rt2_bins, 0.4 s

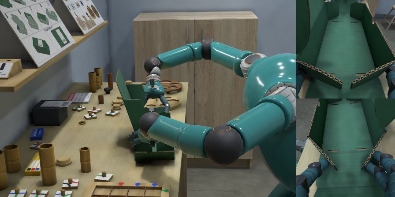R 498 -163 39, -6 70 -71, 100 8 -1, 73, tips 0 -39 149, 12 57 150, -12 44 150. L 483 84 34, 4 -82 -57, -100 -4 -1, 126, tips 0 77 144, 12 -80 144, -12 -73 146. Base. Camera 367 1558 635, 8 -95 -29, -100 -8 -3

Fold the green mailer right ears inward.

0 128 131 129 128 128 128 135 128 126 126 128 124 125 128 127 126 128 128 128 128 128 128 10 128 128 128 128 128 128 128 128 128 128 128 128
